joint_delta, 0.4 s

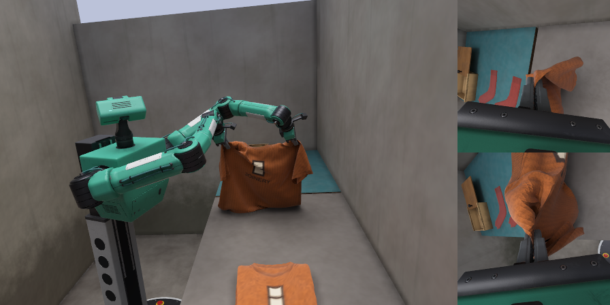R joints 105 -23 -76 82 86 -66 96, 349 406 401, 8 61 -79, 26 -78 -57, 3. L joints 131 47 -129 83 -102 95 -142, 670 518 401, 16 62 -77, 27 -78 -57, 3. Torso joints 640. Base. Camera 1049 -1055 840, -41 87 -28, 91 41 -8

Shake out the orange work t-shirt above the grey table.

R457552475569475529513497 L454475515507475490545497 T496 B500500500
